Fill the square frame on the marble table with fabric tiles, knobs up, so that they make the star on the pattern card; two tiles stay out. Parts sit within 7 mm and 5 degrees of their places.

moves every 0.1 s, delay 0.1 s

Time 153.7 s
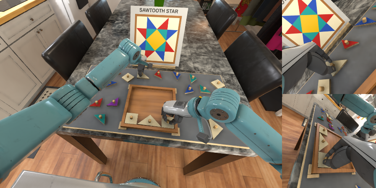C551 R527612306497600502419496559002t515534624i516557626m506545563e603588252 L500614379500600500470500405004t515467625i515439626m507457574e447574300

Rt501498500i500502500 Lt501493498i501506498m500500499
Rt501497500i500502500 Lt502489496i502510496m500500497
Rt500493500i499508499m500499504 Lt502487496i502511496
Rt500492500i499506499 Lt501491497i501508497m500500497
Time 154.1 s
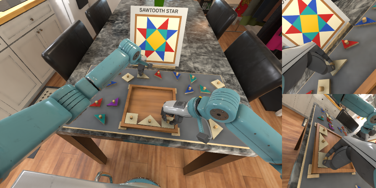C551 R527612306497600502419496559006t515531624i516561626m506545563e603588252 L500614379500600500470500405000t515464624i516442625m507457572e447575300

Rt500493500m500499508 Lt500495499i500504499m500500497
Rt501495500i500501500m500500505 Lm500500497
R500497500m500501504 L500495500m500500497
R500491500t500498501m500500502 L500486500m500500497
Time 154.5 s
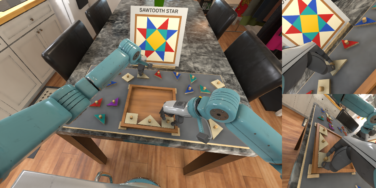C551 R527612306497600502419496559015t515525624i515565625m506544570e603588252 L500613379500600500470500405000t515464624i516441625m507457568e446574300

R501486502t500501501m500500502 L501479498500501500500m500500497
R504486506500501500500t500504500m500500502 L504478493500503500500i501505498m500499498
R509489513500502500500t500505500m500500502 L509483486500506500500
R515493521500504499500m500500502 L514490477500510500500
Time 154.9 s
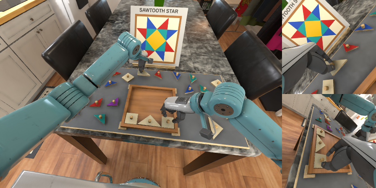C551 R529607309497600502420496560012t516527624i515565625m506544573e604586255 L502605376500600500466500406001t515464624i516442625m507456566e445573301

R520496527499505499500 L518496468500514500500
R524497532499506499500 L521497462500516499500t501494498i501506499
R526498535500506500500 L523498459500517499500t501493497i501507498m500500499
R527499537500507499500 L524499458500518499500t501492497i501509497m500500498
